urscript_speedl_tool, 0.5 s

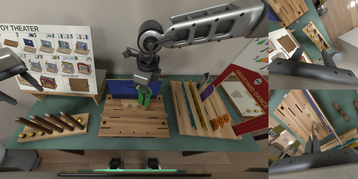R 43 322 250, 2 100 -1, 44 0 90, 3. L -330 245 175, 0 100 0, -71 0 -71, 60. Base. Head 0 52. Camera 531, 0 79 61, 100 0 0

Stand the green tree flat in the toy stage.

speedl(in_tool([0.199, -0.089, 0.053, -0.01, 0.00, -0.73]), a=5) # right
rq_move(255) # right
speedl(in_tool([0.000, 0.000, 0.000, 0.00, 0.00, 0.00]), a=5) # left
rq_move(117) # left
set_base([0.000, 0.000, 0.000])
set_head([0.00, 0.00])
